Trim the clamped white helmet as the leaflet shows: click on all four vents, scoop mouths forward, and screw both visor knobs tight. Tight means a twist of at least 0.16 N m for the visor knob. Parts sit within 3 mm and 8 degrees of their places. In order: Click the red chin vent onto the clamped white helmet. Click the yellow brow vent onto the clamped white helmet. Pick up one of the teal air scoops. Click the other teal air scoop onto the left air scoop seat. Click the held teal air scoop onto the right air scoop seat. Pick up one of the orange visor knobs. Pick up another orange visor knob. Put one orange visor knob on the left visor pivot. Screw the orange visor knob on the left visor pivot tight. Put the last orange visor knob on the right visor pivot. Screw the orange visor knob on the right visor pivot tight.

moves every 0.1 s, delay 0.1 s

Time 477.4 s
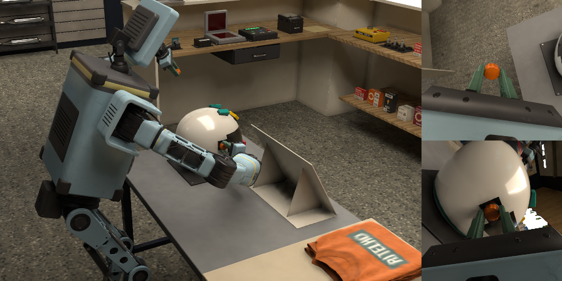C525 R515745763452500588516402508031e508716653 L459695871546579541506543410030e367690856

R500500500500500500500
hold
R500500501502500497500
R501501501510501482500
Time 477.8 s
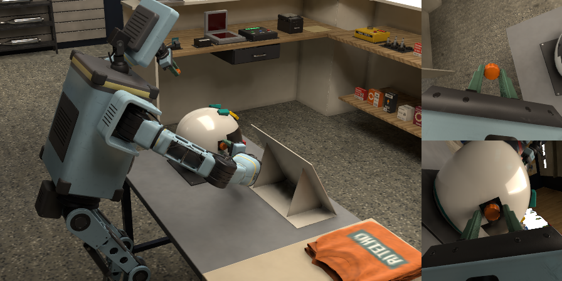C525 R515745763452500588515401508045e508716652 L459695871546579541506543410030e367690856

R501502500519501466500
R500501500523500458500
R500500500524500457500
R500500500524500458500
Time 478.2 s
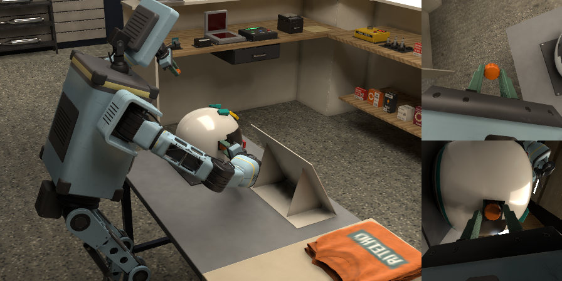C525 R516745763452500588465408481045e506720652 L459695871546579541506543410030e367690856

R500501500524500457500
R500500500524500457500
R500499500524501457500
R500500500524501458500
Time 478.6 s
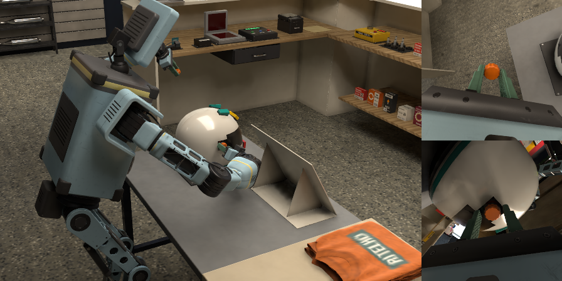C525 R516745763452500588419461456045e503725652 L459695871546579541506543410030e367690856

R500500500524500458500
R500500500524500457500
R500500501524501457500
R500500500524500457500
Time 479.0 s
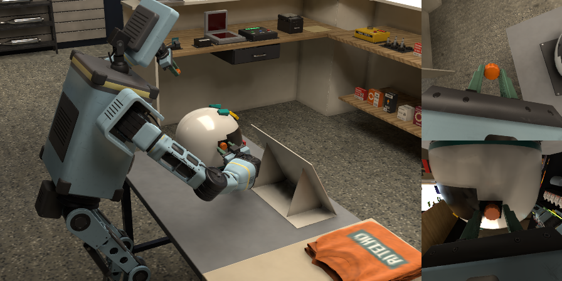C525 R516745763452500588417534455045e500729653 L459695871546579541506543410030e367690856

R500499500522500461500
R500500500514501476500
R500501500505500491500
R500500500
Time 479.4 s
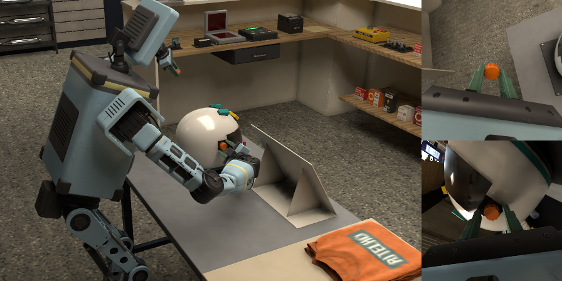C525 R516745763452500588443577469045e497733654 L459695871546579541506543410030e367690856

R500499500499500500472
R500500500
hold
hold
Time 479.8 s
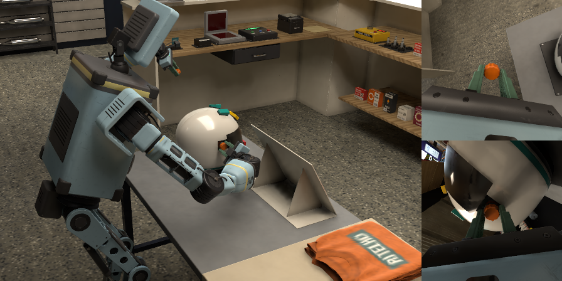C525 R516745763452501588444577469031e497733654 L459695871546579541506543410030e367690856

R500500500499500504500
R500500500490500519500
R500500500481500534500
R500500500477500541500
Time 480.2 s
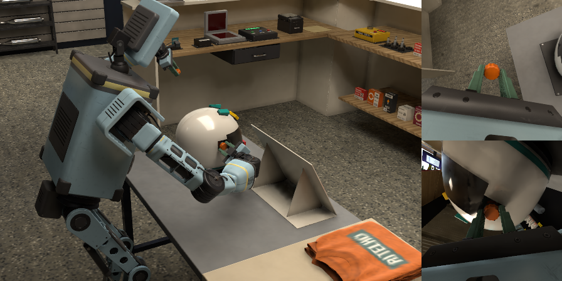C525 R516745763452500588430561462030e497732654 L459695871546579541506543410030e367690856

R500500500476500543500
R500500500476500543500
R500500500476500543500
R501500500476500542500
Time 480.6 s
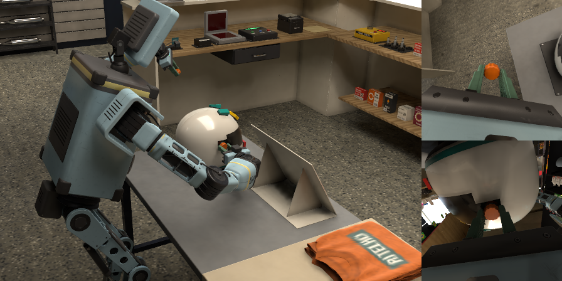C525 R516745763452500588413491452030e501728653 L459695871546579541506543410030e367690856

R501500500476500543500
R501501500476500542500
R501501500476499542500
R501501500476500543500
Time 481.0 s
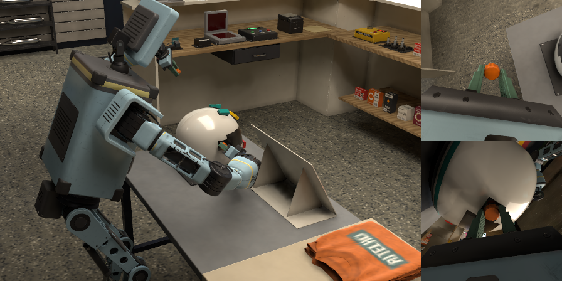C525 R515745763452500588441426468030e504723652 L459695871546579541506543410030e367690856

R501501500475500543500
R501501500476499542500
R501501500477500539500
R501502500485500525500
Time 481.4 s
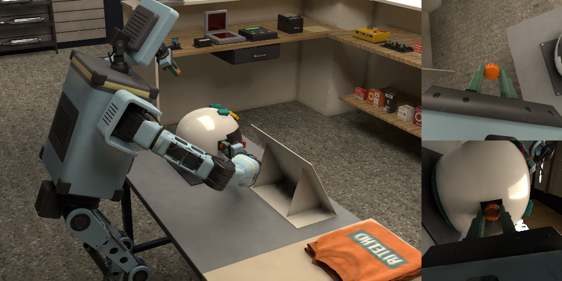C525 R515745763452500588501400500030e507718652 L459695871546579541506543410030e367690856

hold
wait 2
R500500500500500500500
hold
hold
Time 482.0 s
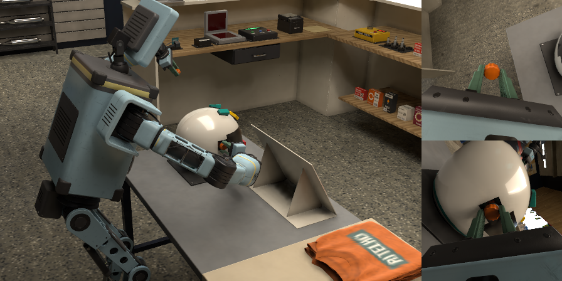C525 R515745763452500588516402508030e508716652 L459695871546579541506543410030e367690856

hold
R500500500500500500515
hold
hold
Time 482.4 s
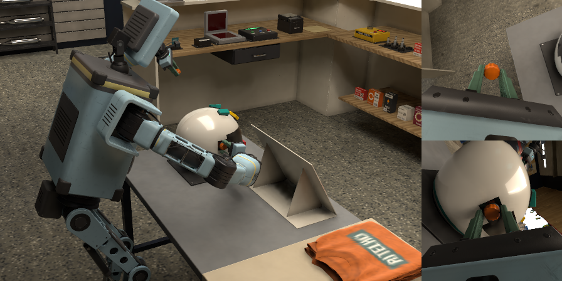C525 R515745763452500588516402508044e508716652 L459695871546579541506543410030e367690856

R500500500
R500501500504500492500
R501501500513500476500
R501501500521500463500
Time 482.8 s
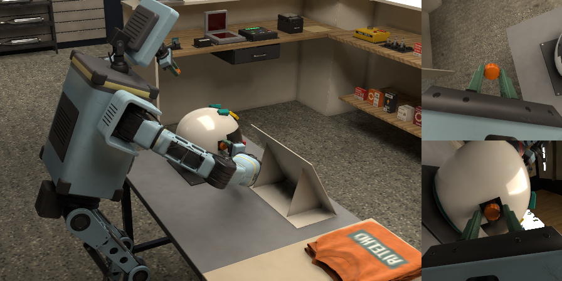C525 R516745763452500588506400503045e508717652 L459695871546579541506543410030e367690856

R500501500524501457500
R500500500524501457500
R500500500524500457500
R500500501524500457500
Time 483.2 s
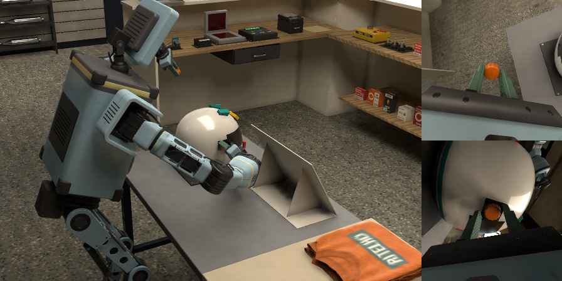C525 R516745763452500588446421471045e505721652 L459695871546579541506543410030e367690856

R500500501524500458500
R500500500524500458500
R500500500524501457500
R500500500524501457500
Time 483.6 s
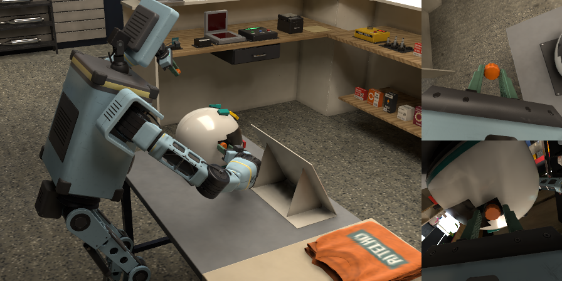C525 R516745763452500588413484453045e502726653 L459695871546579541506543410030e367690856

R500500500523500457500
R500500500524500457500
R500499500524500457500
R500500500520500464500
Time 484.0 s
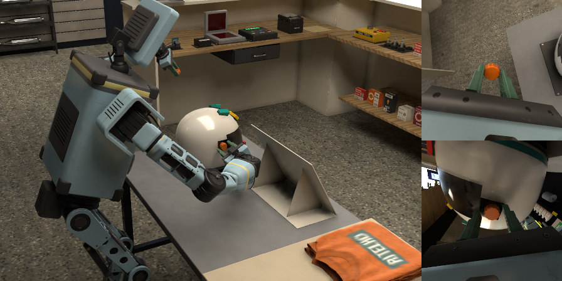C525 R516745763452500588427555460045e498731653 L459695871546579541506543410030e367690856

R500500500511500481500
R500501500
hold
R500499500500500500472
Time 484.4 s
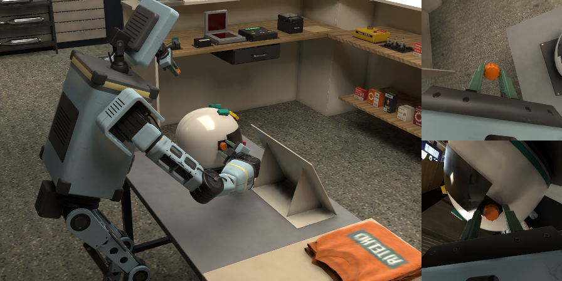C525 R516745763452500588444577469045e497733654 L459695871546579541506543410030e367690856

hold
R500500500
hold
R500500500496500507500
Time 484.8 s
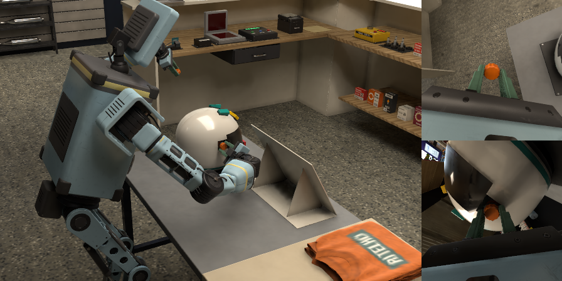C525 R516745763452500588444577469030e497733654 L459695871546579541506543410030e367690856

R500500500487500524500
R500500500479500537500
R500500500476500542500
R500500500476500543500
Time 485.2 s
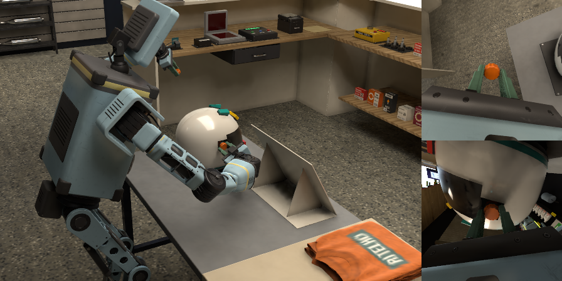C525 R516745763452500588420540456030e498731653 L459695871546579541506543410030e367690856

R500500500476500542500
R500500500476500542500
R501500500476500543500
R501501500476500543500
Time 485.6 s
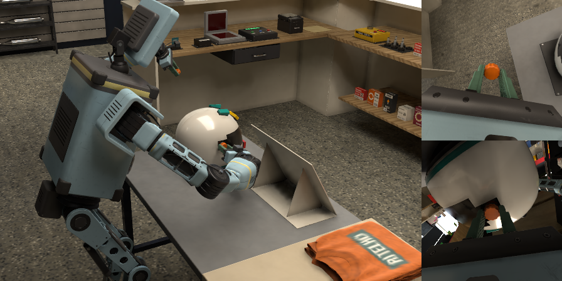C525 R516745763452500588417467455030e502726652 L459695871546579541506543410030e367690856

R501501500476500542500
R501501500475500542500
R501501500475500543500
R501501500476500543500
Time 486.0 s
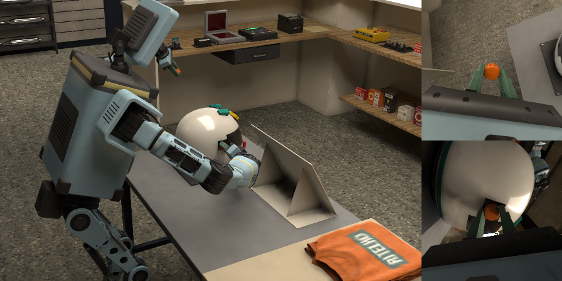C525 R515745763452500588459412477030e505722652 L459695871546579541506543410030e367690856

R501501500476500542500
R501502500479500536500
R501502500488500519500
R501502500496500505500
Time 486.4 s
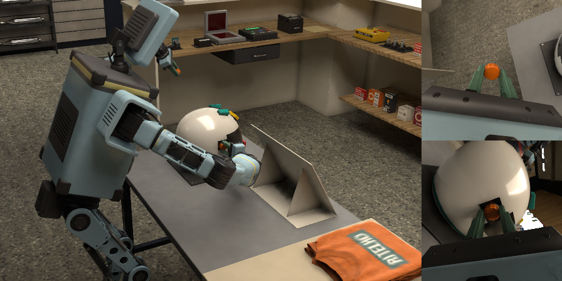C525 R515745763452499588514401507030e507717652 L459695871546579541506543410030e367690856

hold
hold
R500500500500500500500
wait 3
R500500500500500500515
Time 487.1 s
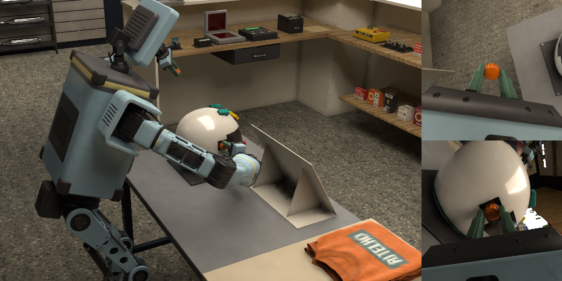C525 R515745763452500588516402508030e508717652 L459695871546579541506543410030e367690856

hold
hold
hold
R500500500502500495500
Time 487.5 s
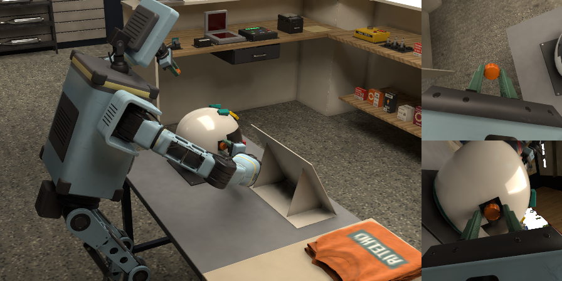C525 R515745763452500588516402508045e508717652 L459695871546579541506543410030e367690856

R501501500511500479500
R501502500520500464500
R500501500523501458500
R500500500524501458500
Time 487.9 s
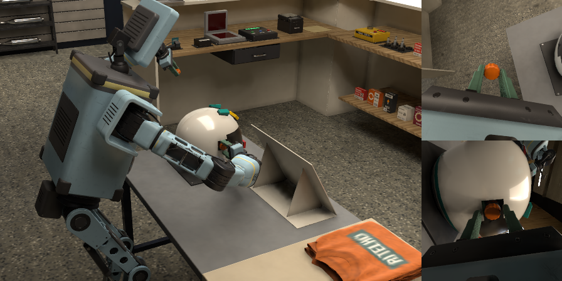C525 R516745763452500588479403489045e507719652 L459695871546579541506543410030e367690856

R500500500524500457500
R500500501524500457500
R500500501524500457500
R500500500524500457500
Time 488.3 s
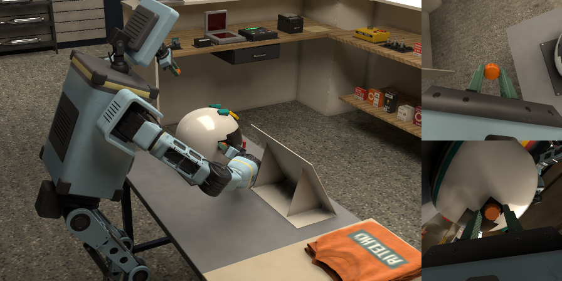C525 R516745763452500588426446460045e503724652 L459695871546579541506543410030e367690856

R501499500524500458500
R500500500524500458500
R499501500524501458500
R500500500524501457500
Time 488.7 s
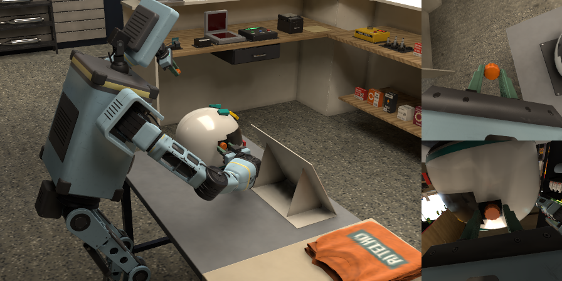C525 R516745763452500588414517453045e500728653 L459695871546579541506543410030e367690856

R500500500524500457500
R500499500521500461500
R500500500512501477500
R500500500504500493500
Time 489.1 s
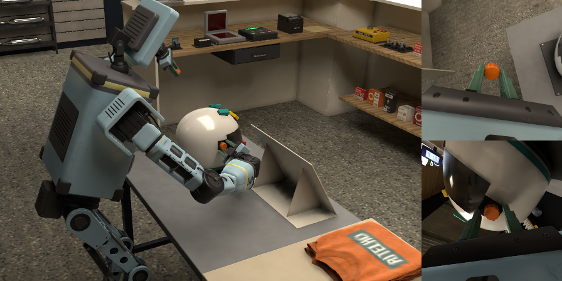C525 R516745763452501588442575468045e497733654 L459695871546579541506543410030e367690856

hold
R500499500500500500472
R500500500
hold
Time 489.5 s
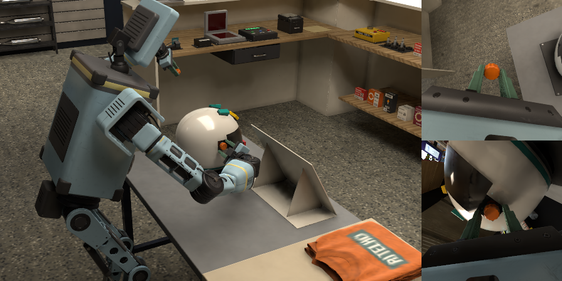C525 R516745763452501588444577469037e497733654 L459695871546579541506543410030e367690856

hold
R500500500498500505500
R500500500489500520500
R500500500480500535500
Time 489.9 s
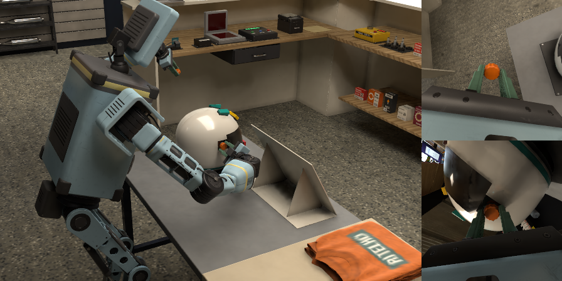C525 R516745763452500588439571466030e497733654 L459695871546579541506543410030e367690856

R500500500477500542500
R500500500476500543500
R500500500476500543500
R500500500476500543500
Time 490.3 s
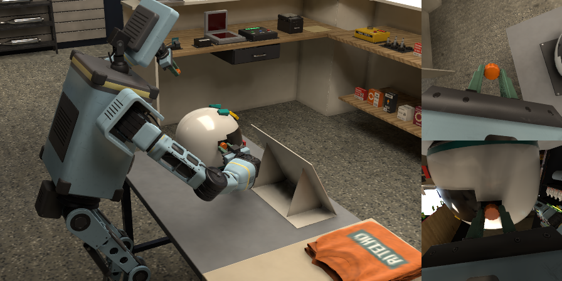C525 R516745763452500588412508452030e500729653 L459695871546579541506543410030e367690856

R501500500476500542500
R501500500476500542500
R501500500476500543500
R501501500476500543500
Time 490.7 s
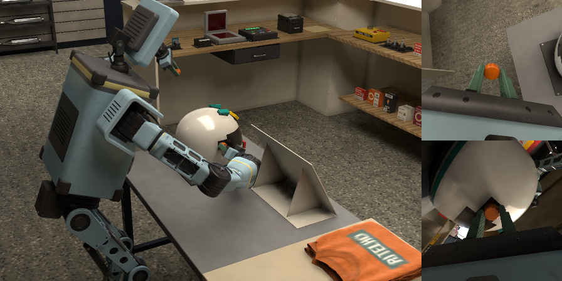C525 R515745763452500588431438462030e503725652 L459695871546579541506543410030e367690856

R501501500476500542500
R501501500476500542500
R501501500475500543500
R501501500477500539500
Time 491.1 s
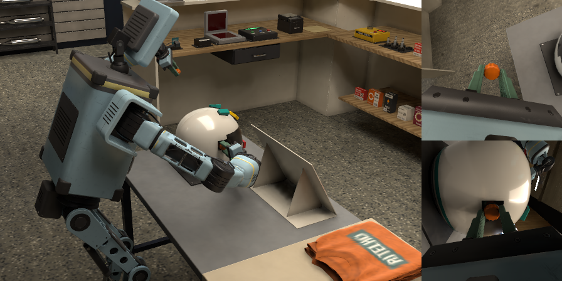C525 R515745763452500588487401492030e506720652 L459695871546579541506543410030e367690856

R501502500487500522500
R502502500495500507500
hold
hold
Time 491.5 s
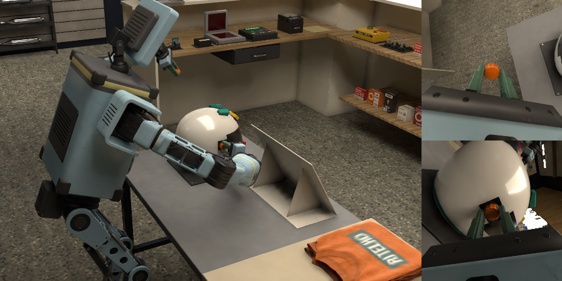C525 R515745763452500588516402508030e508717652 L459695871546579541506543410030e367690856

R501500500500500500500
hold
hold
hold
R500500500500500500500
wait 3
R500500500500500500515
hold
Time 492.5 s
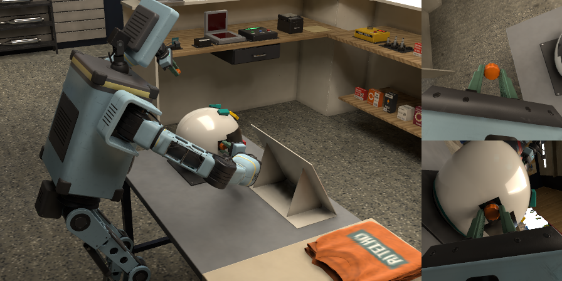C525 R515745763452500588516402509030e508717652 L459695871546579541506543410030e367690856

hold
hold
hold
R500501500505500490500
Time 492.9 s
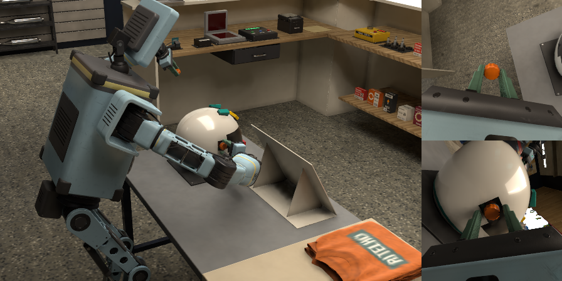C525 R515745763452500588516402509045e508717652 L459695871546579541506543410030e367690856

R501502500512501477500
R501502500516501471500
R501500500517500470500
R500500500512500479500
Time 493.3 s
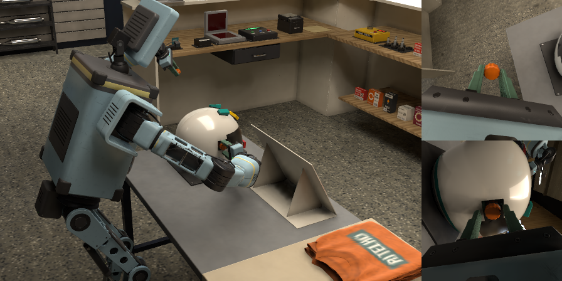C525 R516745763452500588482402491045e506719652 L459695871546579541506543410030e367690856

hold
hold
R500499500500500500472
hold
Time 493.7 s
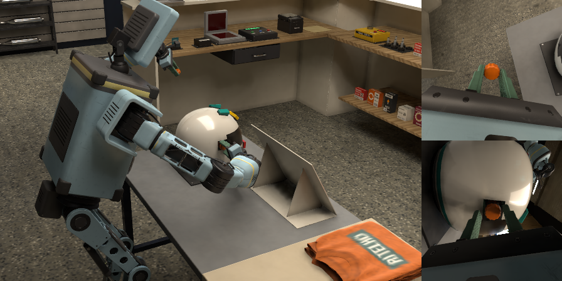C525 R516745763452500588470406484044e506720652 L459695871546579541506543410030e367690856

hold
hold
hold
R501501500498500503500
R501501500495500507500
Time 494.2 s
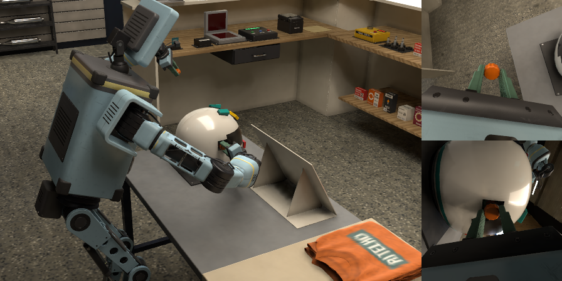C525 R516745763452500588470406483030e506720652 L459695871546579541506543410030e367690856

R501501500492500513500
R501501500490500518500
R501502500488500519500
R501502500488500520500
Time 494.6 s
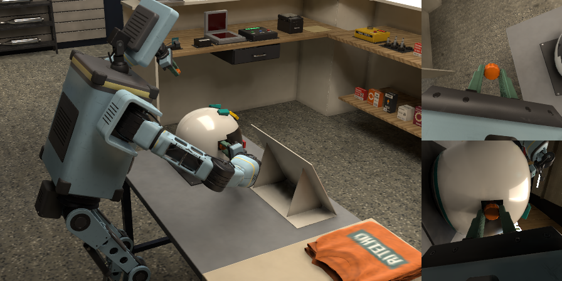C525 R516745763452499588487401492030e506719652 L459695871546579541506543410030e367690856

R501502500491500515500
hold
hold
R500502502499501501520 L502504498495498497500
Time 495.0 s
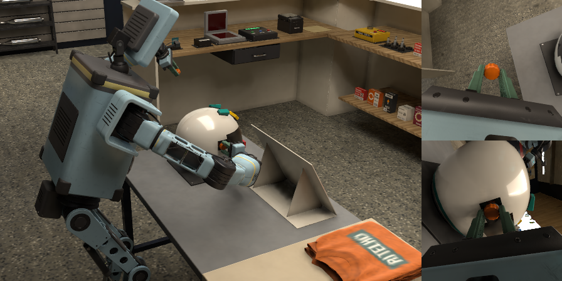C525 R516745763452500588507400503030e507718653 L459695871546579541506543410030e367690856

L504509497489495493500
L505513496482491489500
L505515494476488487500
R500499499 L506517492473488487500
